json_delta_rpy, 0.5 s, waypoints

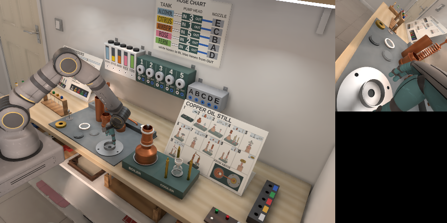R 433 -90 834, 0 0 -100, 40 92 0, 70, tips 12 -2 105, 20 81 106, 5 81 105. Base. Camera -276 -867 1590, 73 48 -49, 59 -81 9

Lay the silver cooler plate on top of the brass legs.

{"arm": {"position": {"x": -2.3, "y": 9.5, "z": -46.3}, "rotation": {"roll": 0.1, "pitch": -0.1, "yaw": 3.8}, "thumb": {"thumb_x": 0.1, "thumb_y": 0.0, "thumb_z": 0.0}, "index": {"index_x": -0.1, "index_y": -0.8, "index_z": 0.0}, "middle": {"middle_x": -0.1, "middle_y": -0.6, "middle_z": 0.0}}}
